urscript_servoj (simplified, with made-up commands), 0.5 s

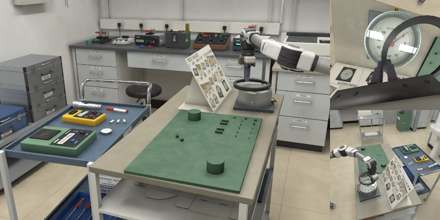R joints -9 103 90 67 78 96 95, 802 -271 140, -1 1 -100, -43 90 1, 12. Torso joints 612. Base. Camera 549 1543 632, 34 -87 -35, -93 -36 -2
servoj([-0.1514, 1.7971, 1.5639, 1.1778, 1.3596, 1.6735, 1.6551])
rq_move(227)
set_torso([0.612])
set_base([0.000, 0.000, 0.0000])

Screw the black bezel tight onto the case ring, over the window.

servoj([-0.0072, 1.7744, 1.5915, 1.0854, 1.3760, 1.6573, 1.5910])
rq_move(255)
set_base([0.000, 0.000, 0.0001])
